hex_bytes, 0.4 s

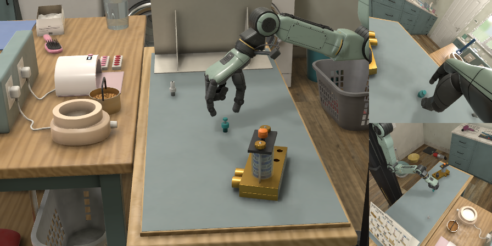R 87 724 1562, 0 100 0, -95 0 -31, 30, tips 19 22 149, 19 90 150, 8 52 90, -13 49 79. Base. Camera 808, -1 44 90, 100 3 0

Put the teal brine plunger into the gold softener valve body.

80F8088DB800800800DA880285B80180F789801800800800800800800800800800
